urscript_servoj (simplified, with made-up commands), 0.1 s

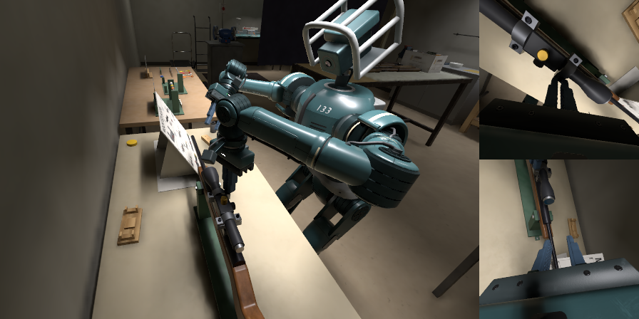R joints 87 46 -62 125 -103 73 -20, 447 -64 297, 51 51 -69, 81 -2 59, 30. L joints 109 41 -95 97 -75 96 81, 465 181 234, 0 0 -100, 42 -91 0, 7. Torso joints 332. Base. Camera 622 625 629, -31 -77 -55, -94 33 7
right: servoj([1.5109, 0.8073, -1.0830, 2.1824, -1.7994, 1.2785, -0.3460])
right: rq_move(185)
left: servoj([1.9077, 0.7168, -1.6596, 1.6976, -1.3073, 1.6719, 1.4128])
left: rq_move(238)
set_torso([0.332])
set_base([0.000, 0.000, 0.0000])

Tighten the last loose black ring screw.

right: servoj([1.5102, 0.8074, -1.0831, 2.1807, -1.7990, 1.2778, -0.3475])
left: servoj([1.8754, 0.7264, -1.6165, 1.6977, -1.3291, 1.6955, 0.9577])
left: rq_move(255)
